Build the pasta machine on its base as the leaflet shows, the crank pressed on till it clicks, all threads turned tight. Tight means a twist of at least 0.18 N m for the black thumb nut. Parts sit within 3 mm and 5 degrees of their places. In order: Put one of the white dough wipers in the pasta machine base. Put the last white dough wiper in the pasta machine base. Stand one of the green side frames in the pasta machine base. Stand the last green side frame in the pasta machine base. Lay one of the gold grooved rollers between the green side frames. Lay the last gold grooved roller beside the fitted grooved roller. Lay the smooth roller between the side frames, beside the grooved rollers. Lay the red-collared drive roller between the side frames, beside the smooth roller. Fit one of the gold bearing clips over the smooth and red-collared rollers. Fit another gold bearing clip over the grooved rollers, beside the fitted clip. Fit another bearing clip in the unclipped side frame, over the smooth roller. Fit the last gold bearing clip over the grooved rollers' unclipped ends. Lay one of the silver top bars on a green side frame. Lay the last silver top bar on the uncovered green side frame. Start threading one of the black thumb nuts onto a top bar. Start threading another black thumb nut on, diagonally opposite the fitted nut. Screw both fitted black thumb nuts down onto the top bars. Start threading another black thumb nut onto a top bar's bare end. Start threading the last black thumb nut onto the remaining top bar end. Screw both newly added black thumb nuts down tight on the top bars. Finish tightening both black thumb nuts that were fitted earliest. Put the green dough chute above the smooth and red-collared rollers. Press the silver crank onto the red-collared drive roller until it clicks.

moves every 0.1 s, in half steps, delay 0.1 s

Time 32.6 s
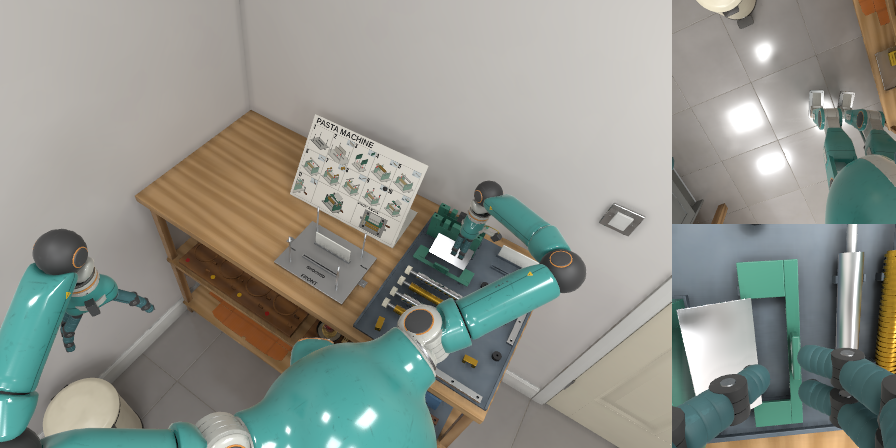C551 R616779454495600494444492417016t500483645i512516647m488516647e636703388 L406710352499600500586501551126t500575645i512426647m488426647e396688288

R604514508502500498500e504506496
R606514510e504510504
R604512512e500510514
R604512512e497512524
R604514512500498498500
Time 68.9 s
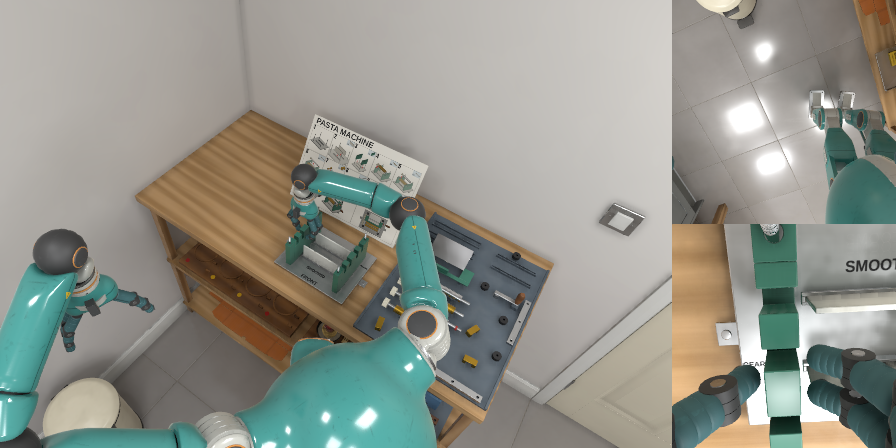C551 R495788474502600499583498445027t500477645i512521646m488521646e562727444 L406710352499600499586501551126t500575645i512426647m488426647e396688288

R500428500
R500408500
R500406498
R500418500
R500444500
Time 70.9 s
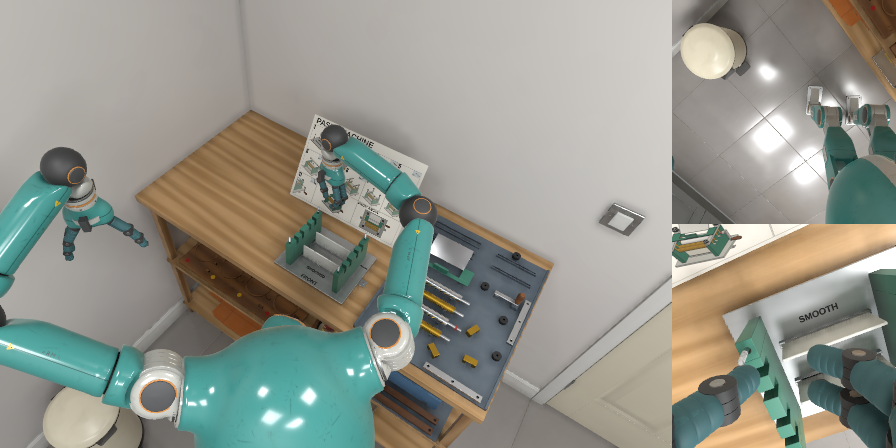C551 R517762486501600499558498418027t500477645i512522646m488521646e566716433 L390710404499600500599501517126t500575645i512426647m488426647e357688347

B523524451
B518520461
B513514472
B507508485
hold
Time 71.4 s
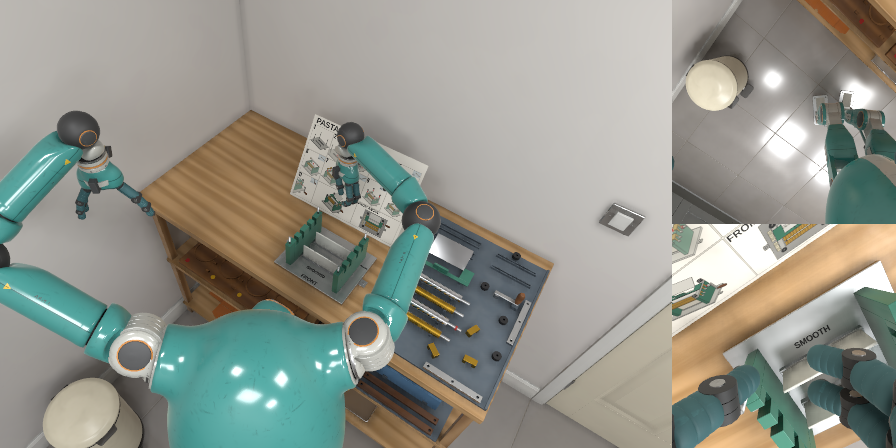C551 R525762489501600498547498412027t500477645i512522646m488521646e567716429 L389710424499600500600501504126t500575645i512426647m488426647e349687372

hold
hold
hold
hold
R525510488500510500500t500499500i500501500m500501500
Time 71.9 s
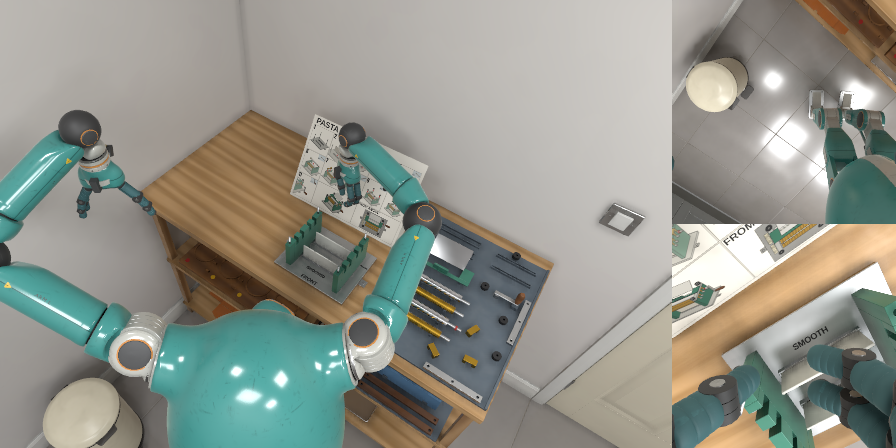C551 R525762488501600498547498412027t500477645i512522646m488521646e567716429 L389710423499600500600501504126t500575645i512426647m488426647e349688371

R554520474500520500500
R578528463498528501500
R585532456498532501500
R589536454498534501500
R590536451498534501500
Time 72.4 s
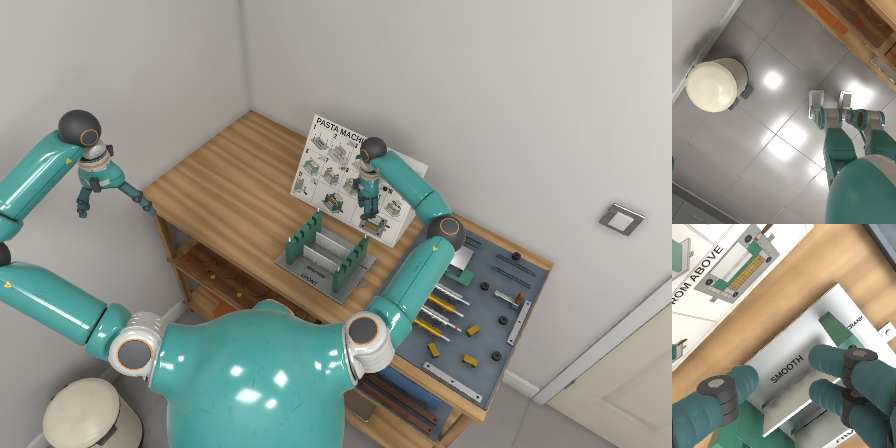C551 R544770478500600498523498403029t500476645i512522646m488522646e585718418 L389710423499600500600501504126t500575645i512426647m488426647e349688371

R588536448497534499500
R585536442497534499500
R579536441498534501500
R577536437498536501500
R574536432497536499500
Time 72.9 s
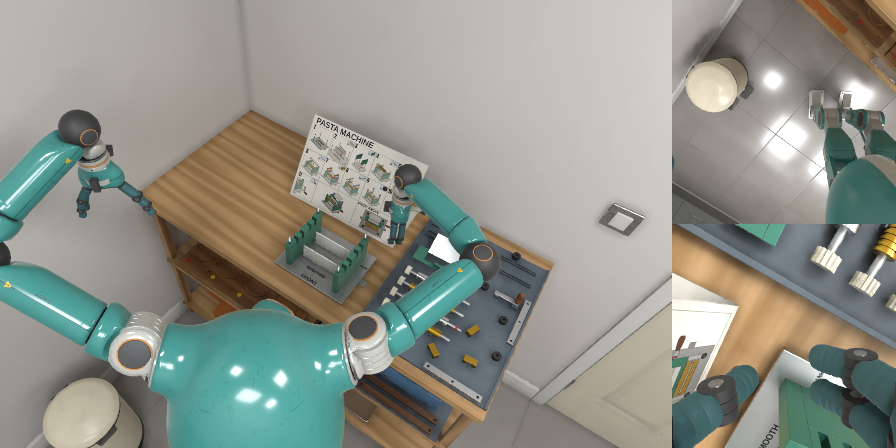C551 R564778465499600496494496400029t500476645i512522646m488522646e599719403 L389710423499600500600501504126t500575645i512426647m488426647e349688371

R571536427497534499500
R565536424498534501500
R561536421498534501500
R559534418498534501500
R557534419498532501500
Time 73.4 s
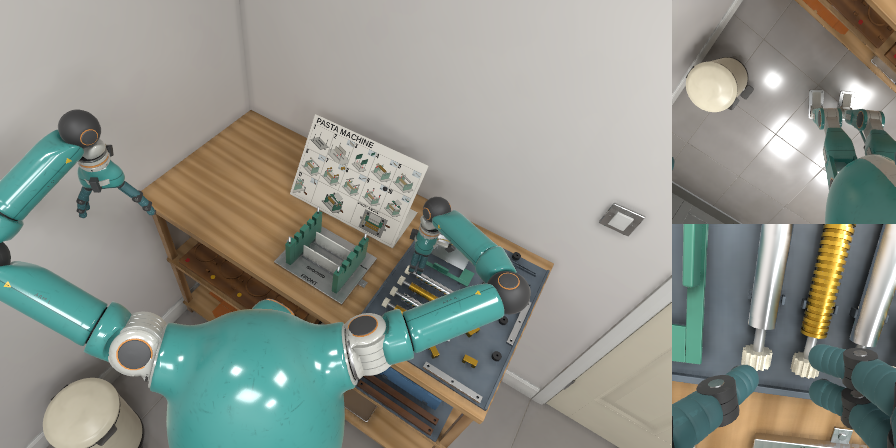C551 R584789442498600495460495409029t500476645i512522646m488522646e610714376 L389710423499600500600501504126t500575645i512426647m488426647e349688371

R551530427498530501500
R541524442497524499500
R523514468
R508506491500504500500
hold
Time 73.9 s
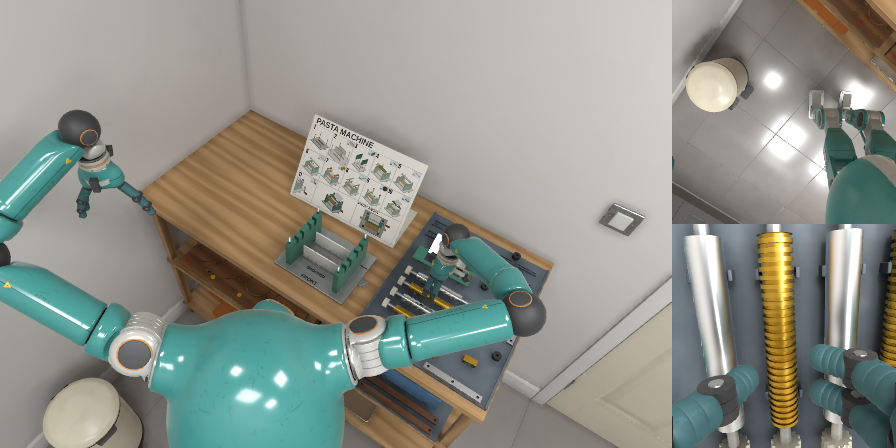C551 R593794430497600495445494417029t500476645i512522646m488522646e610709364 L389710423499600500600501504126t500575645i512426647m488426647e349688371

hold
R497516499
R496534500
R497542502
R498538501
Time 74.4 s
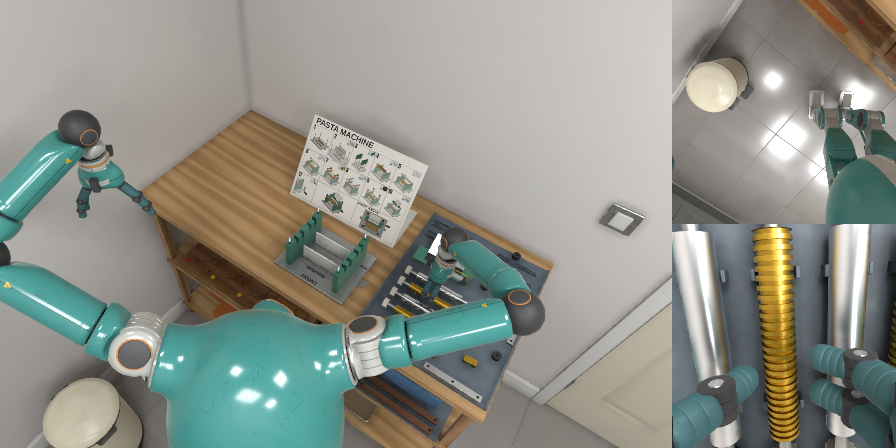C551 R592800430497600495445494417029t500476645i512522646m488522646e610711367 L389710423499600500600501504126t500575645i512426647m488426647e349688371

R500532500
R500524500
R500514500
hold
hold
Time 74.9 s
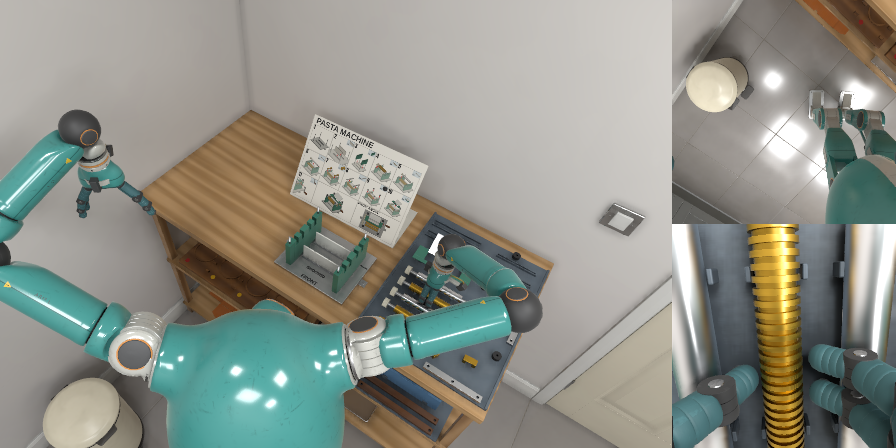C551 R592805430497600495445494417029t500476645i512522646m488522646e611712368 L389710423499600500600501504126t500575645i512426647m488426647e349688371

hold
hold
Rt500505500i500496500m500496500
hold
Rt500505500i500496500m500496500
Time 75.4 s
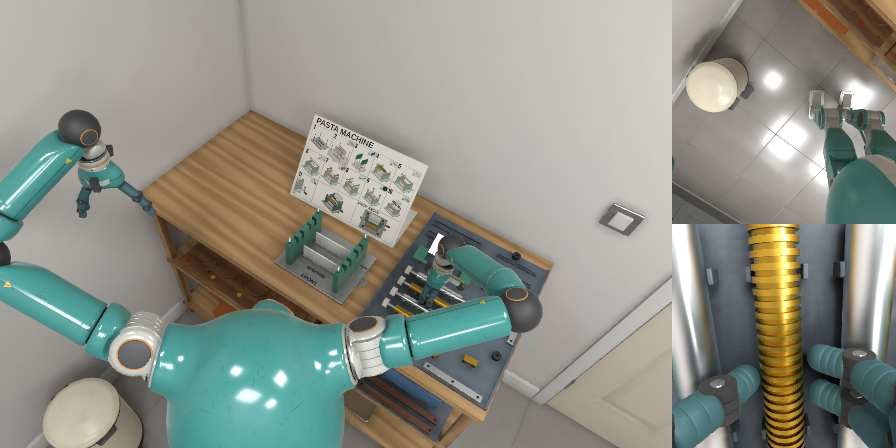C551 R592805430497600495445494417024t500479645i512520646m488520646e611712368 L389710423499600500600501504126t500575645i512426647m488426647e349688371

Rt500499500i500496500m500496500
Rt500506498i500496499m500496499
Rt500519492i500487495m500487495
Rt500530485i500479491m500479491
Rt500532482i500476489m500476489
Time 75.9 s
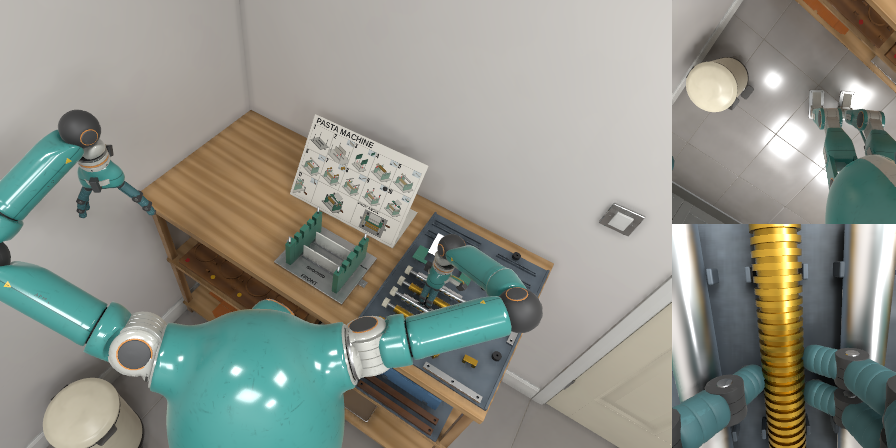C551 R592805430497600495445494417019t500482645i512518646m488518646e611712368 L389710423499600500600501504126t500575645i512426647m488426647e349688371

R500482500i500476489m500475489
R499452498t500530483
R494420501i500475489
R482398505
R463398512
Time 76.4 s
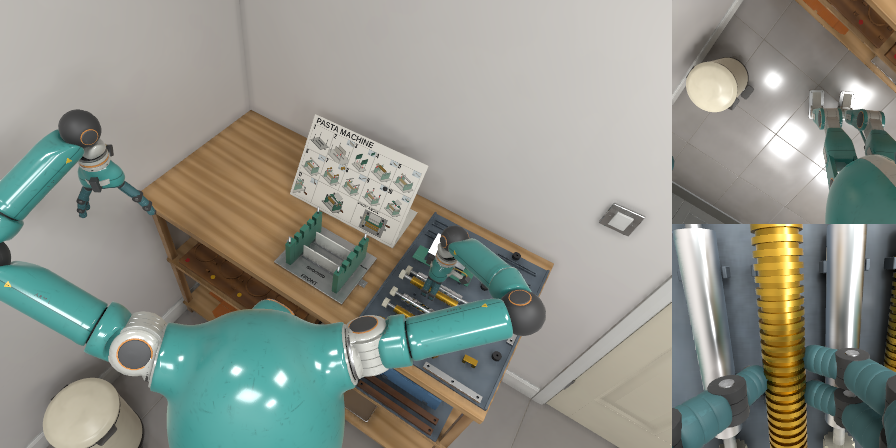C551 R591793430497600495445494417018t500483644i512518646m488518646e610709365 L389710423499600500600501504126t500575645i512426647m488426647e349688371

R440412520
R418434531500500500500
R404458534502500499500
R397476538e490518575
R395486537502500499500
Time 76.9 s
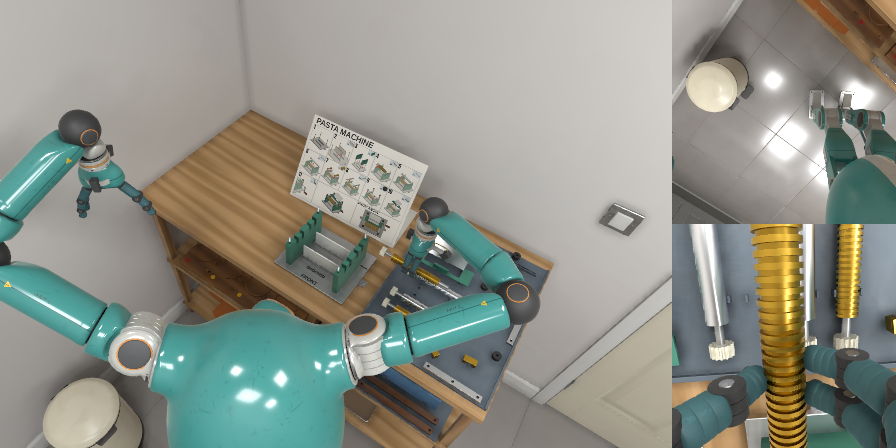C551 R569775438497600496445495417018t500483644i512518646m488518646e609711376 L389710423499600500600501504126t500575645i512426647m488426647e349688371

R393488538
R394494536
R395492537502500499500
R393492538
R393492538502500499500
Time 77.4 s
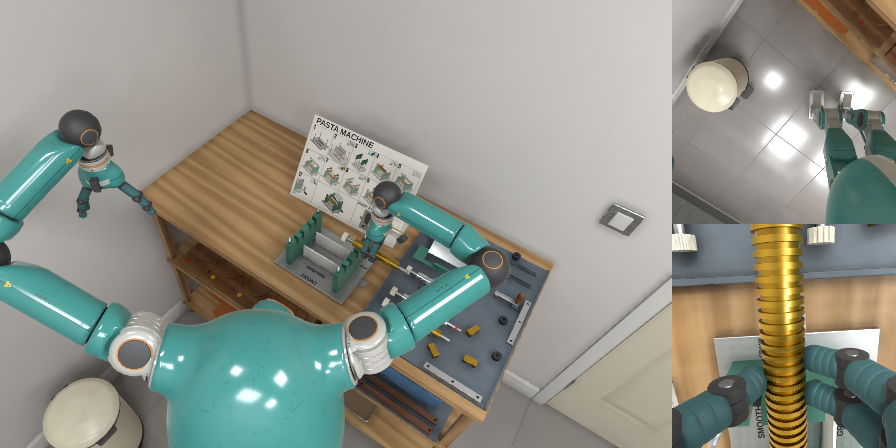C551 R540773448499600497445497417018t500483644i512518646m488518646e599717402 L389710423499600500600501504126t500575645i512426647m488426647e349688371

R393492538e430504586
R395490537502500499500
R394490536
R411508530502500499500
R441532522
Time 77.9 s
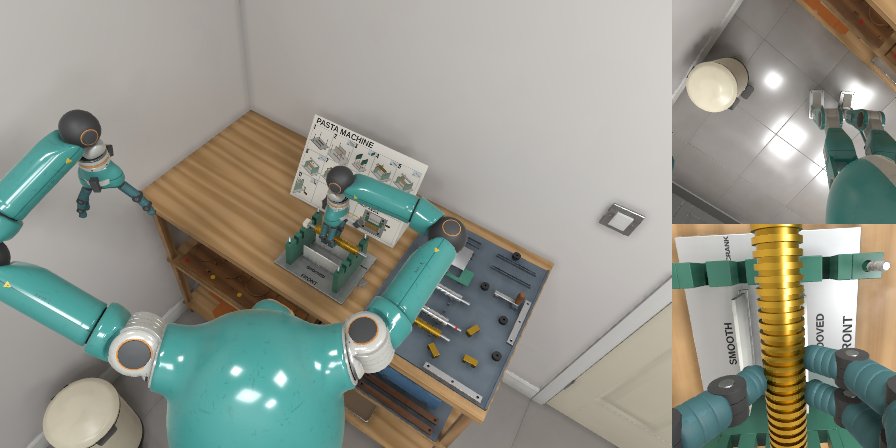C551 R513772458501600498445499417018t500483644i512518646m488518646e578718423 L389710423499600500600501504126t500575645i512426647m488426647e349687371

R469536511
R490518503
hold
hold
R500500500
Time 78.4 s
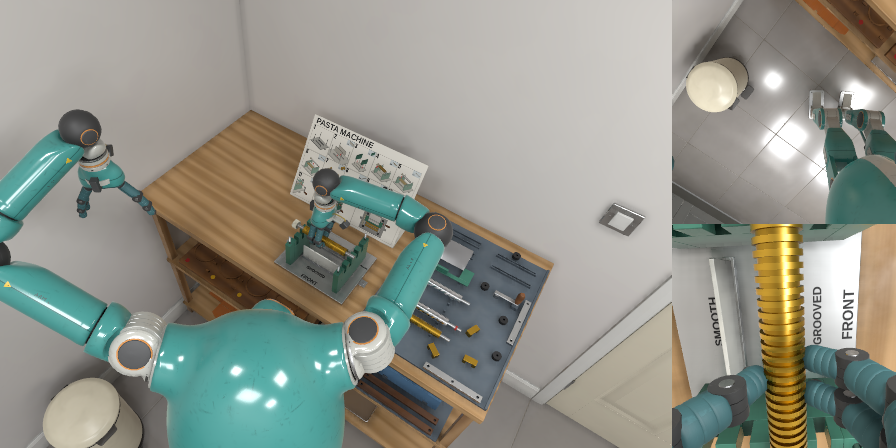C551 R509777459501600499445499417018t500483644i512518646m488518646e575721425 L389710423499600500600501504126t500575645i512426647m488426647e349687371

hold
R500500500
R498508501
R497518502t500529484m500474488
R498524501
